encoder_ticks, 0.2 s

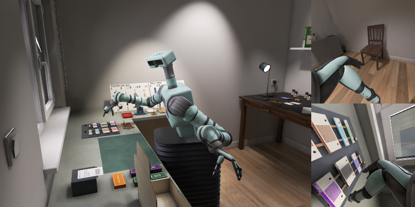R joints 28 61 -3 106 63 -90 29, 555 -445 91, 8 -43 -90, 98 21 -1, 46, tips 13 -1 105, 13 78 107, 5 37 63. L joints -40 7 77 138 55 -118 147, -48 628 116, 23 52 -82, 91 -42 -2, 81, tips 13 10 103, 18 -89 104, 3 -90 105. Torso joints 170. Base. Camera 316 1463 649, -9 -97 -24, -100 9 -2
2367,2744,2013,3256,2765,1023,2382,46,13,-1,105,13,78,107,5,37,63,1588,2127,2919,3618,2672,708,3722,81,13,10,103,18,-89,104,3,-90,105,170,0,0,2048

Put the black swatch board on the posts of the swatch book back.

2374,2732,2001,3240,2746,1037,2374,45,13,0,104,13,81,105,5,37,62,1588,2127,2919,3618,2672,708,3722,81,13,10,103,18,-89,104,3,-89,105,170,0,0,2048
